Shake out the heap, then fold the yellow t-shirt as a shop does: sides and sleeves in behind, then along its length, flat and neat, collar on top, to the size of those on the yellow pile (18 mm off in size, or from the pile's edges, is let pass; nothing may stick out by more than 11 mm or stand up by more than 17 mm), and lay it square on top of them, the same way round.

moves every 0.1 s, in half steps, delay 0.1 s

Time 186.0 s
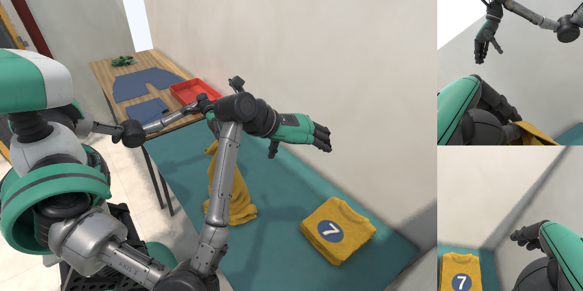C542 R545595350529594520595469510096t515488623i521606624m504606625r487607622l472604602e486617280 L501642413528564429477577560000t516461625i522447626m504451627r488453622l473451609e408653438

R498504501503498501500 L501494502
R496508500505498502500 L499490503
R493512499510494502500 L497480504499498498500e493494517
R490518498516492505500 L496474504e489490528
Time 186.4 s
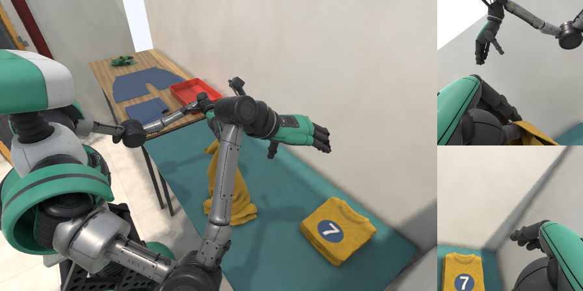C542 R544595350528594522595470510096t515488623i521606624m504606625r487607622l472604602e487623285 L501641413528564429477577560000t516461625i522447626m504451627r488453622l473451609e408653438

R489524501521488507500 L495466507497496499500e489488528
R487528502524486508500 L496458509496496500500e489486528
R487530500527486509500 L496456509496496497500e490482530
R487532500528486511500 L496454509496496497500e490482530
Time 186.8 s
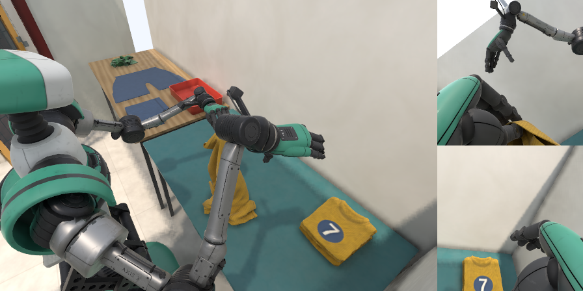C542 R542600351520590540595472515096t515488623i521606624m504606625r487607622l472604602e481632279 L500633415531562428476578557000t516461625i522447626m504451627r488453622l473451609e406650446

R487530502527486509500 L494452510496496497500e494482523
R487532502527486509500 L494456510497496499500
R486532503527484509500 L495454512497496499500
R486532503525484510500 L496456509495496498500
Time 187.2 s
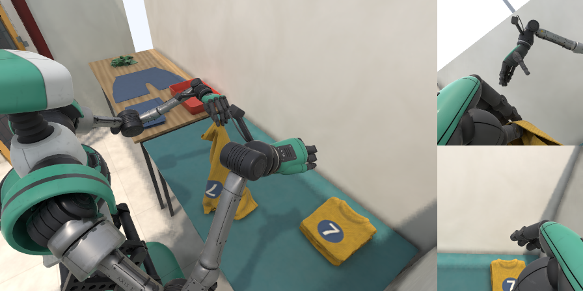C542 R539606352510582557595475519096t515488623i521606624m504606625r487607622l472604602e476640278 L499624417533561428475579556000t516461625i522447626m504451627r488453622l473451609e405647449

R487532502526486512500 L496456509495496498500
R487534502528486511500 L496454509496496497500
R487534502527486509500 L494454510496496497500
R486532503527484509500 L494456510497496499500
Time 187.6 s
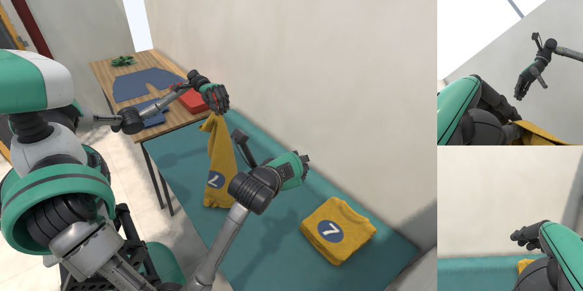C542 R536612353497569573594478525096t515488623i521606624m504606625r487607622l472604602e470652280 L498613419536558427475581552000t516461625i522447626m504451627r488453622l473451609e405645451

R486532503527484509500 L494456510497496499500
R487534502527486509500e469544531 L496454509496496497500
R488534504528486511500 L496454509496496497500
R487534504528486511500 L494454510496496497500
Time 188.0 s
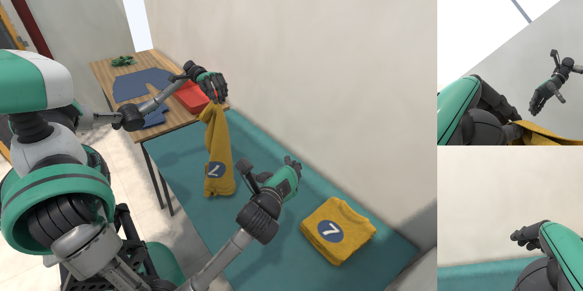C542 R532618354485552584593478531096t515488623i521606624m504606625r487607622l472604602e462662286 L497603421539556427474583550000t516461625i522447626m504451627r488453622l473451609e406642452

R487534504527484509500 L494456510496496497500
R487534504527484509500 L494456510496496497500
R487532504527486509500 L496454511497496499500e503474514
R487534504527486509500 L496456511497496499500
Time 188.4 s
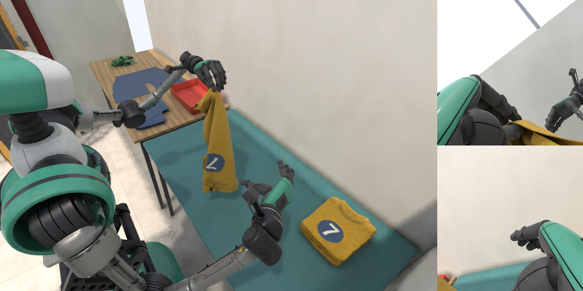C542 R529624355471532590590477537096t515488623i521606624m504606625r487607622l472604602e456669292 L496593423542554427474584547000t516461625i522447626m504451627r488453622l473451609e407639454

R487534506527484509500 L494456510496496497500
R487534506525484510500 L494454510496496497500
R487532504522486509500 L496460509497496499500
R488526504520490508500 L496466506497496499500
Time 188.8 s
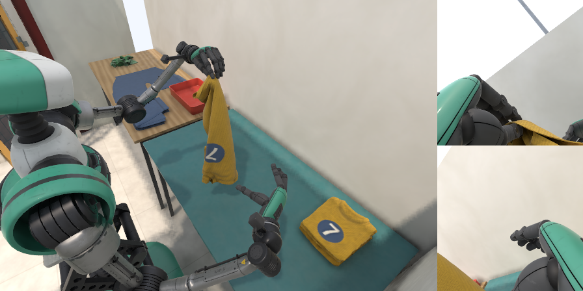C542 R526630356460511591587476542096t515488623i521606624m504606625r487607622l472604602e450673299 L495583425545552427473586544000t516461625i522447626m504451627r488453622l473451609e408634456

R493520504516492505500 L497474504
R495516503511494504500 L497482504497498499500
R496510502508496503500 L496492502
R498506501503498501500 L498498501
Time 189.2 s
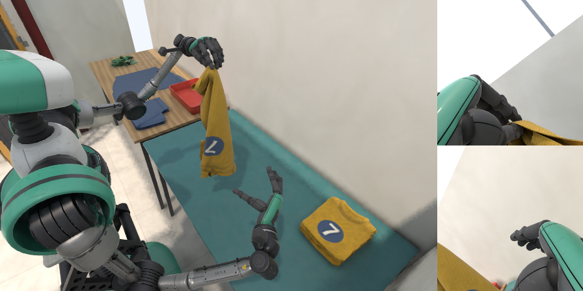C542 R524634357453498588586474544096t515488623i521606624m504606625r487607622l472604602e447676303 L495576426547550427473586542000t516461625i522447626m504451627r488453622l473451609e408631457

hold
hold
hold
hold
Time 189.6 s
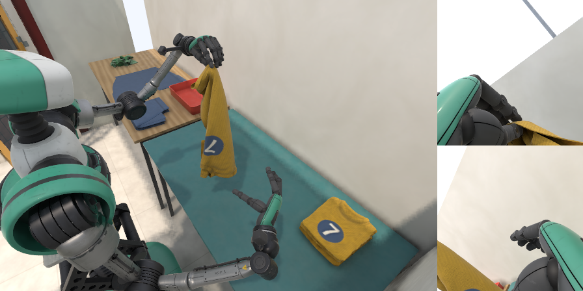C542 R524634357453497588585474545096t515488623i521606624m504606625r487607622l472604602e447676303 L495576426547550427473587542000t516461625i522447626m504451627r488453622l473451609e408631457

hold
hold
hold
hold
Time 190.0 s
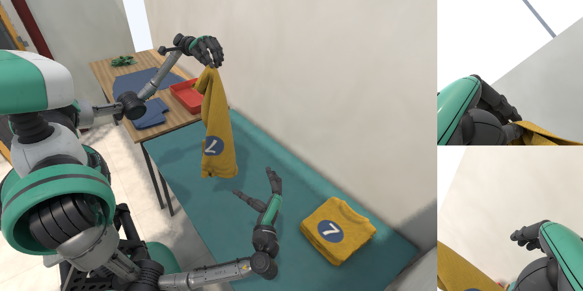C542 R524634357453497588585474545096t515488623i521606624m504606625r487607622l472604602e447676303 L495576426547550427473587542000t516461625i522447626m504451627r488453622l473451609e408631457

hold
hold
hold
hold
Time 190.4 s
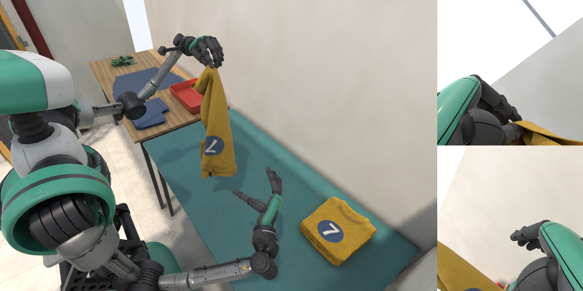C542 R524634357453497588585474545096t515488623i521606624m504606625r487607622l472604602e447676303 L495576426547550427473587542000t516461625i522447626m504451627r488453622l473451609e408631457

hold
hold
hold
hold
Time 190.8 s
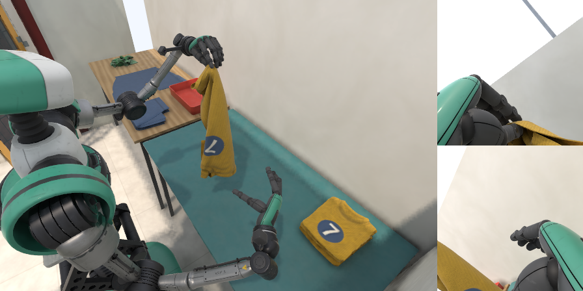C542 R524634357453497588585474545096t515488623i521606624m504606625r487607622l472604602e447676303 L495576426547550427473587542000t516461625i522447626m504451627r488453622l473451609e408631457

hold
hold
hold
hold
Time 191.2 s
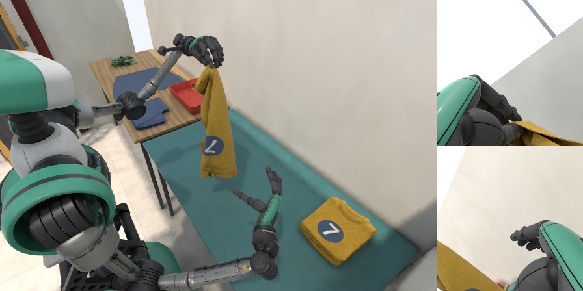C542 R524634357453497588585474545096t515488623i521606624m504606625r487607622l472604602e447676303 L495576426547550427473587542000t516461625i522447626m504451627r488453622l473451609e408631457

hold
hold
hold
hold
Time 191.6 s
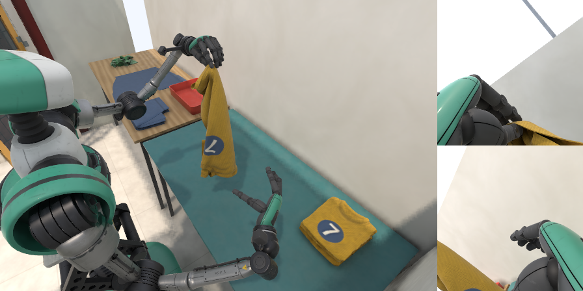C542 R524634357453497588585474545096t515488623i521606624m504606625r487607622l472604602e447676303 L495576426547550427473587542000t516461625i522447626m504451627r488453622l473451609e408631457

hold
hold
hold
hold
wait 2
